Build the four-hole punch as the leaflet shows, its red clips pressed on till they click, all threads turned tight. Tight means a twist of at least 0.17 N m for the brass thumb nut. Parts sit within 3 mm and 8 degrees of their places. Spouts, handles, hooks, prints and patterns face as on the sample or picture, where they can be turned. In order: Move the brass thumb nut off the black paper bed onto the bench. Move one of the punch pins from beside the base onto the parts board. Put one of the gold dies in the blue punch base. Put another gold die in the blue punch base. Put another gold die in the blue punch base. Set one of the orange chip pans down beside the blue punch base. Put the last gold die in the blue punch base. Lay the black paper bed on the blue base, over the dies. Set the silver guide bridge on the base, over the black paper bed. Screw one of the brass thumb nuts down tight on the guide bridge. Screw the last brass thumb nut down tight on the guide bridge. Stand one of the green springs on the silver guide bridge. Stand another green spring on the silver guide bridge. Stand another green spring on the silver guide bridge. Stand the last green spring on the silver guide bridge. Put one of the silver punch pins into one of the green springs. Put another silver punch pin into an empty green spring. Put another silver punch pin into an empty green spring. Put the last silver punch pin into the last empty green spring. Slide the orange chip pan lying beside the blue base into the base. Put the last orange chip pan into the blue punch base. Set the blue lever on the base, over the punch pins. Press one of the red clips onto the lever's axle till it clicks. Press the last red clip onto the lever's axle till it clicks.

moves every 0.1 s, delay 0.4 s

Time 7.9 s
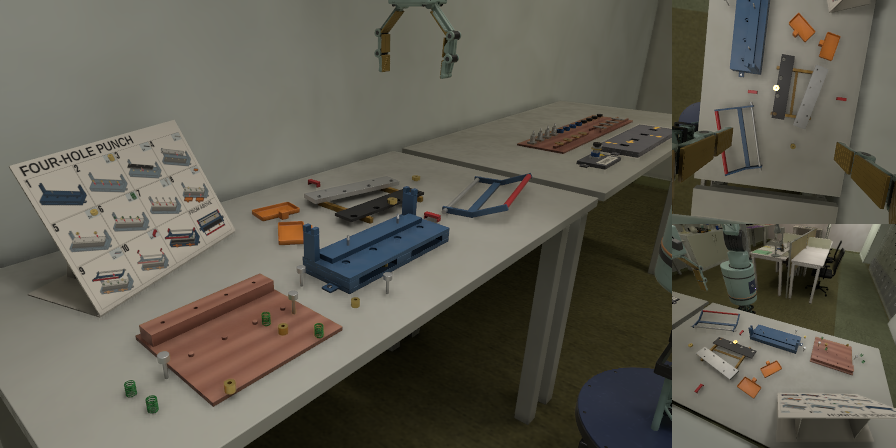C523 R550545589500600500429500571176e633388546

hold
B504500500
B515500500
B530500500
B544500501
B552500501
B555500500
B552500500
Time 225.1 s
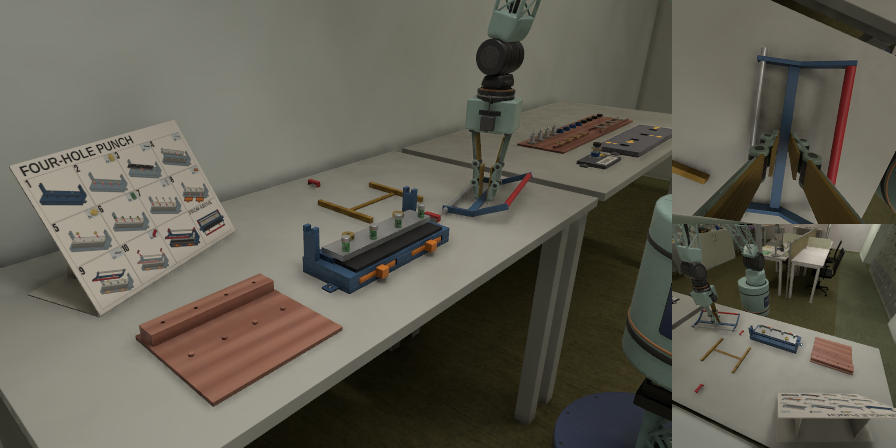C523 R599615579500600500586500450018e627420548

R484446482500503500500
R475451472500504500500
R466466460500504500500
R460481453499503500500
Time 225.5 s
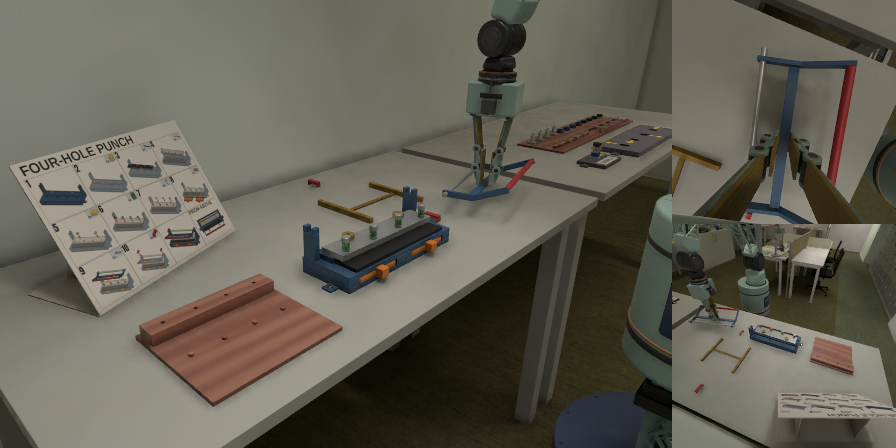C523 R598601577500600500585500447018e634411537

R456492449498503501500
R456495448498503501500
R456496447497503502500
R456496447497503502500
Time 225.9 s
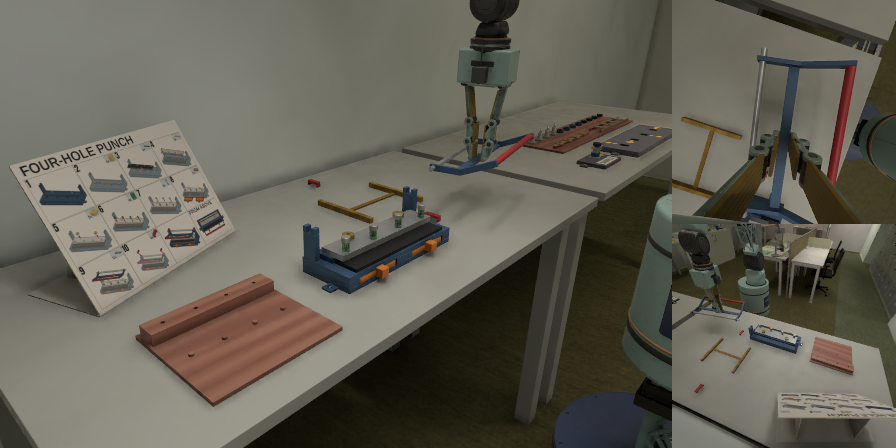C523 R585586562501600502582500442018e637404519

R455496448497503502500
R455497447497503502500
R455497448498503502500
R456496447498503502500
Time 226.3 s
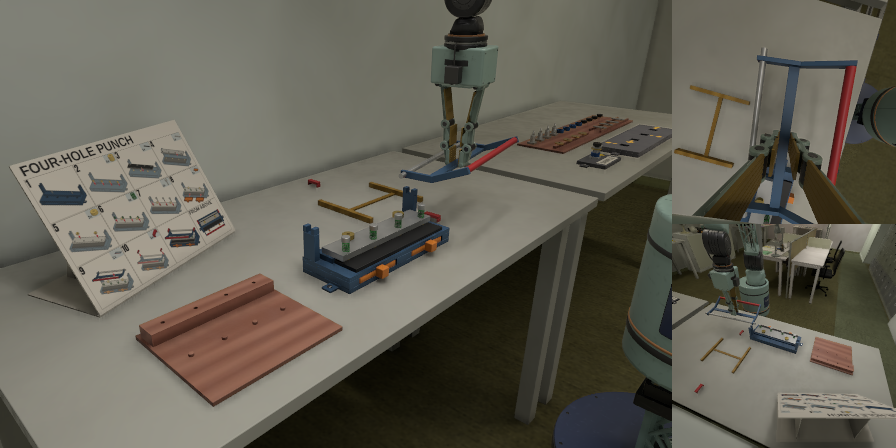C523 R566583541502600502579500438018e628405507

R456496447497504502500
R456498448497504502500
R457503450498503502500
R461508455498502502500
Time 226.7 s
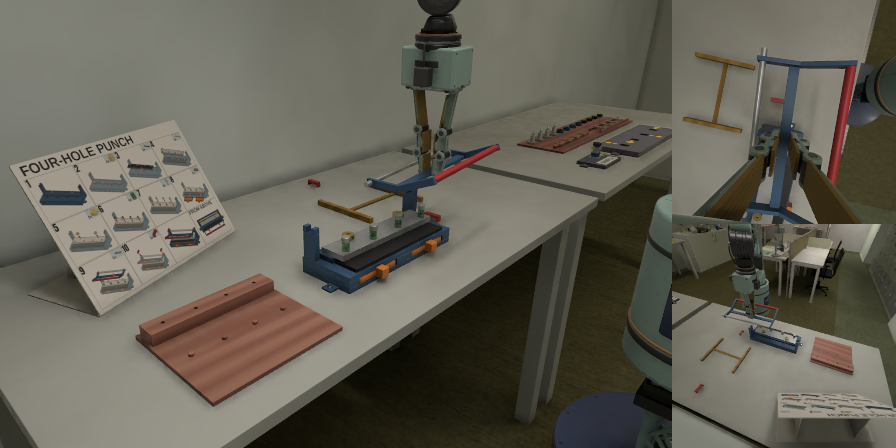C523 R547582519502600502576500434018e619407497

R472516468498502502500
R484519482
R494518493498501502500
R499512498
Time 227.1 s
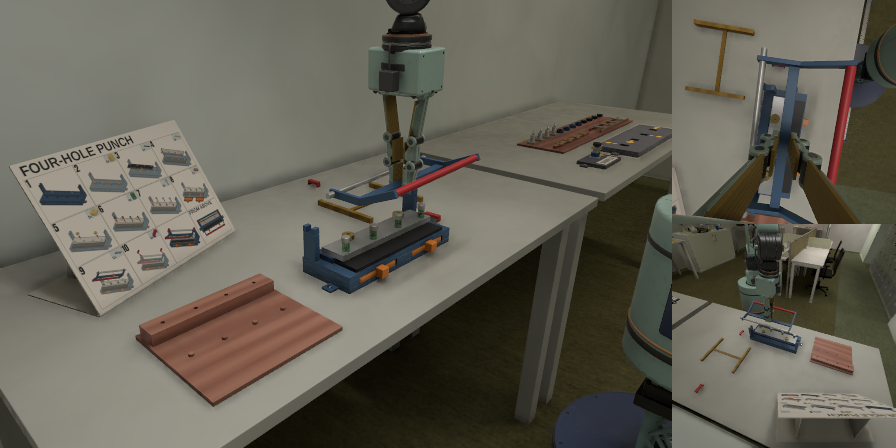C523 R530582498502600502572500431018e608411487

R500507500
hold
hold
hold
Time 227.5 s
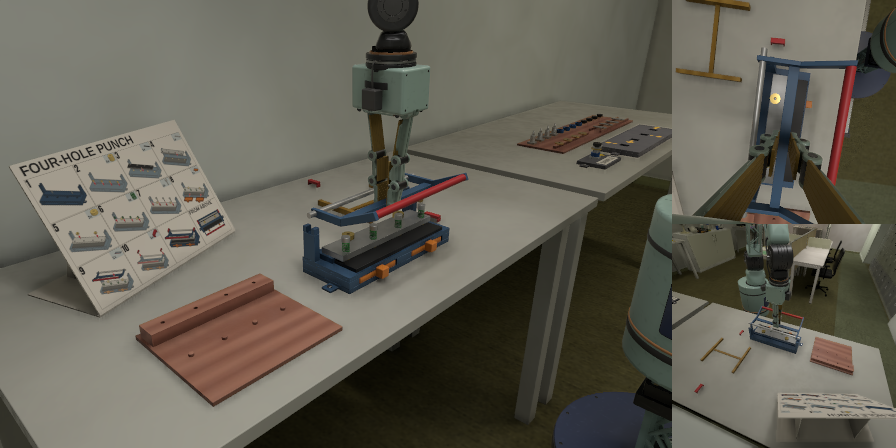C523 R526589493500600500571500429018e602415486

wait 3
R500502500
R499505500
R499507500
R500507500
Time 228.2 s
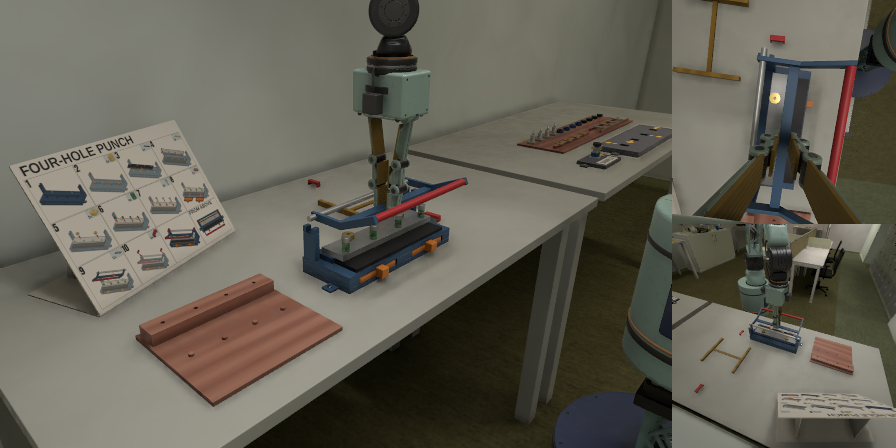C523 R526590493500600500571500430018e602416486

R500508500
R500508500
R500507500
R501505500
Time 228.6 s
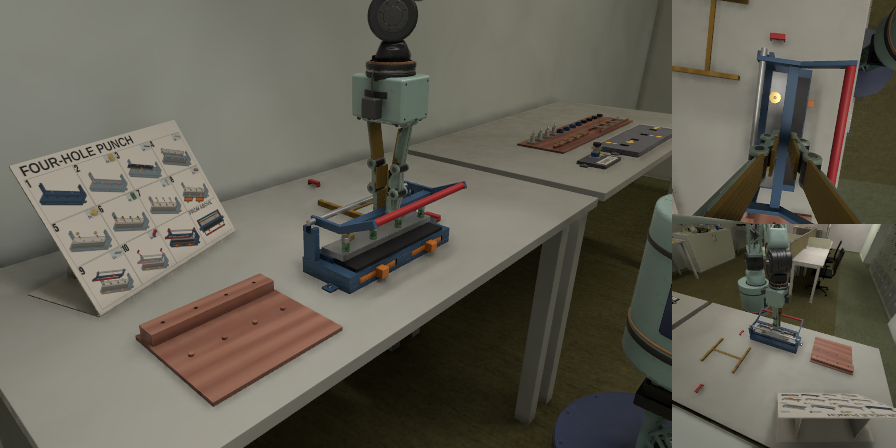C523 R525593493500600500571500430018e599417486

R501503500
R500501500500500500500
hold
R500501500
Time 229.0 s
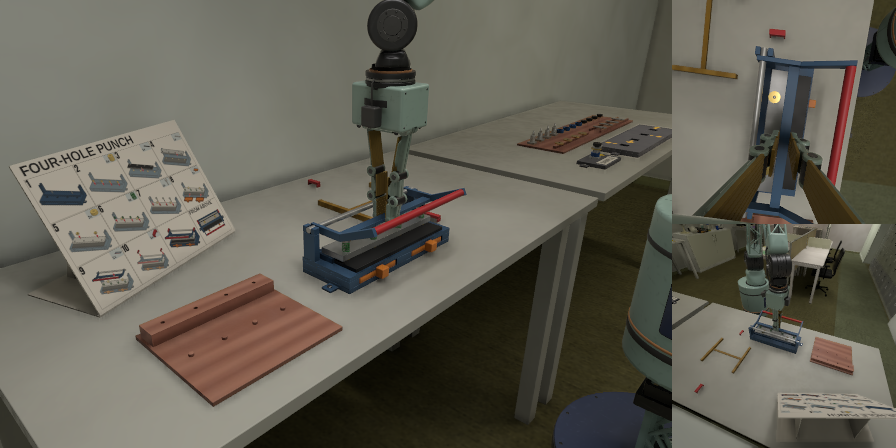C523 R525596493500600500571500429018e597418486

R500499500
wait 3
R500500500500500500510
R500500500500500500509
hold
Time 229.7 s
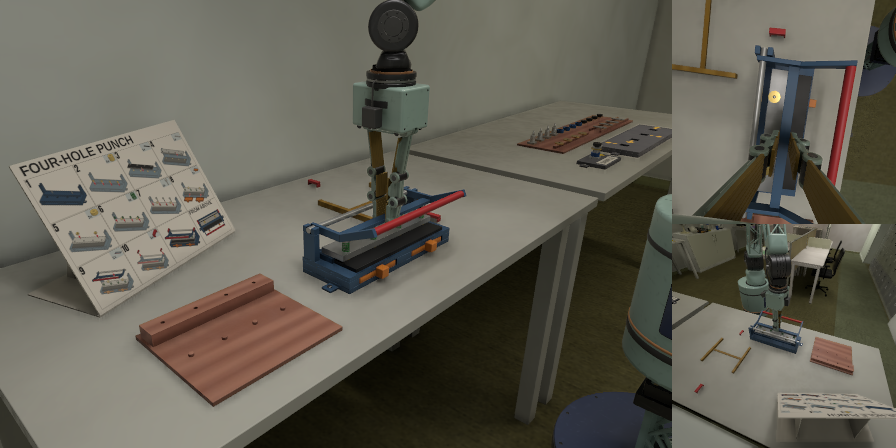C523 R525596493500600500571500429018e597418486

hold
hold
R500497500
R501492500
R501488500
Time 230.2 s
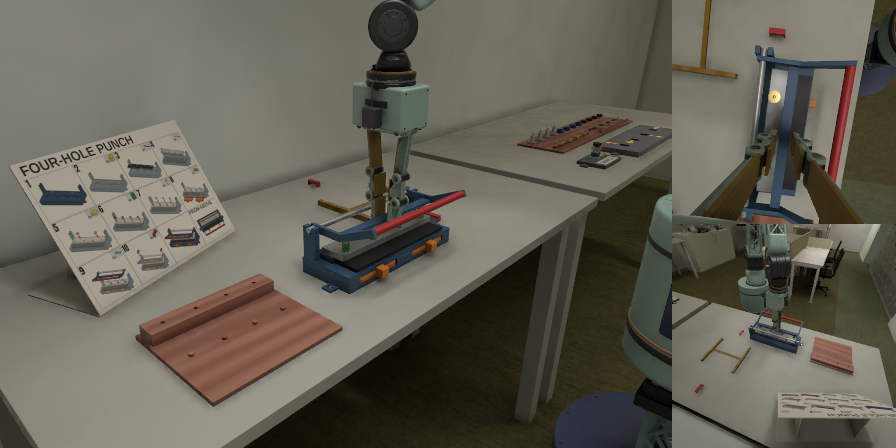C523 R525596493500600500571500429028e597418486

R501486502
R506482510
R514477521500499500524
R522481535
R529492545500499499500
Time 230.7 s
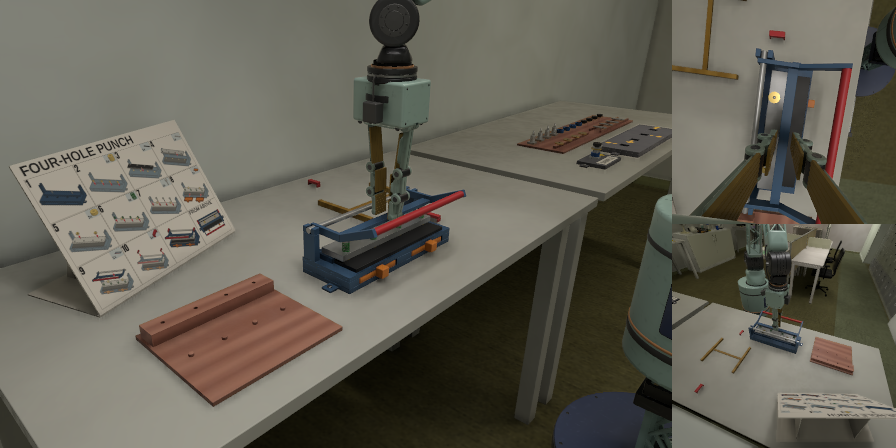C523 R526592493500600500571500429028e601416486

R532502551500499499500
R534506553
R534508553501499499500
R534509552
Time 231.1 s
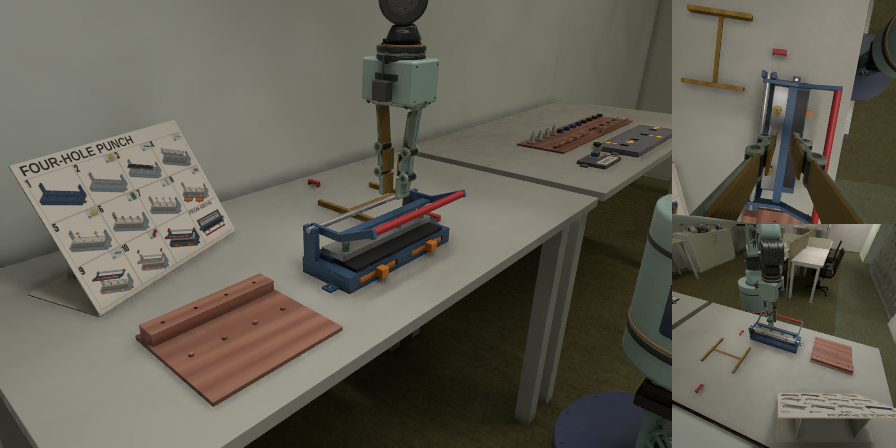C523 R533585504499600500572501430035e611411493

R533515551502499499500
R531522548
R525533538502499498500
R517541526
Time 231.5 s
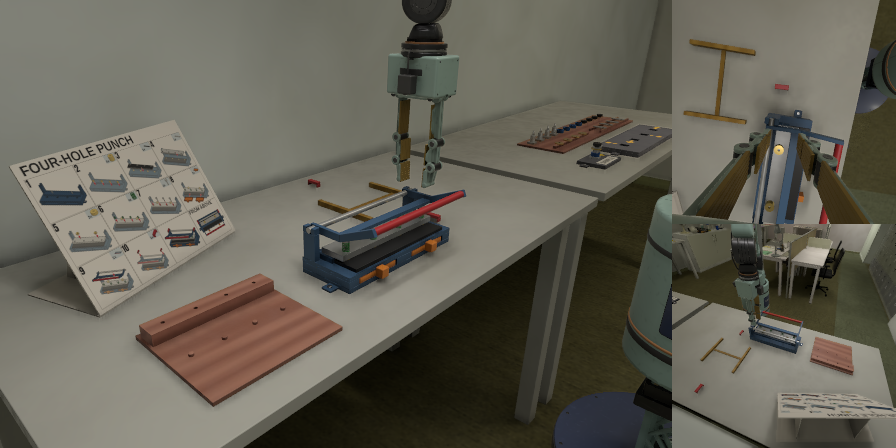C523 R547587526499600498573500431052e617409505

R509539514
R504529506503499499500
R501518502
R500513500
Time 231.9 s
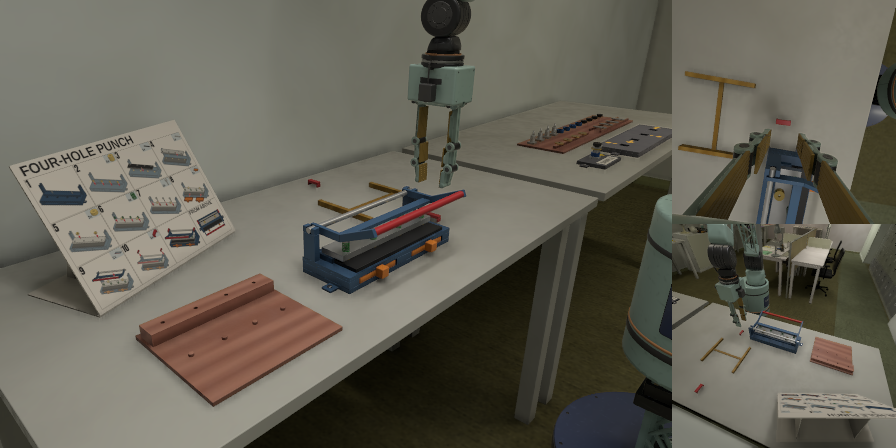C523 R559600545499600498574499432052e613414518

R500507500
R500502500500500500500
hold
R501500500
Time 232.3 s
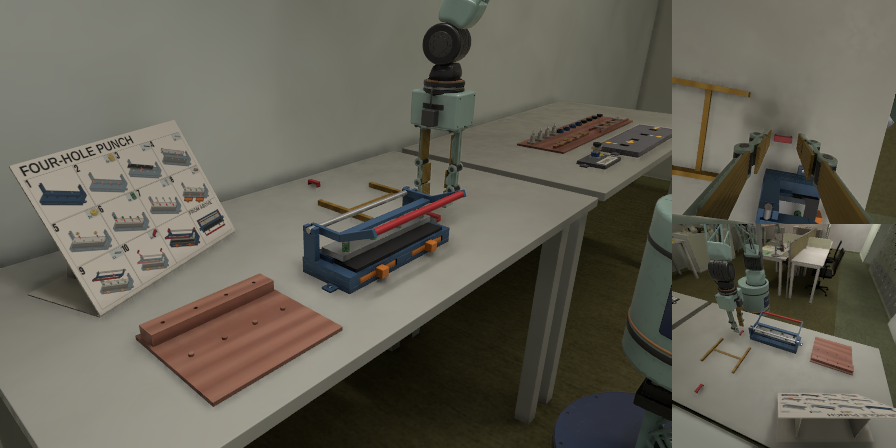C523 R560609547500600500574500433052e607419522

hold
hold
R500504500500501500500
R500507500500503500500
